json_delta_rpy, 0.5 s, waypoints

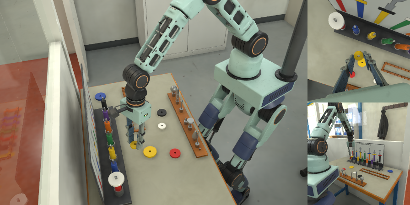R 594 7 140, 13 3 -99, 24 -97 1, 34. Base. Camera 891 630 946, -39 -63 -67, -83 56 -4

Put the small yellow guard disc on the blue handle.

{"arm": {"position": {"x": 89.8, "y": 10.9, "z": 20.8}, "rotation": {"roll": 0.0, "pitch": -0.5, "yaw": 0.0}, "grip": 0.21}, "base": {"forward": -0.1, "left": -0.1, "turn_left": 0.0}}
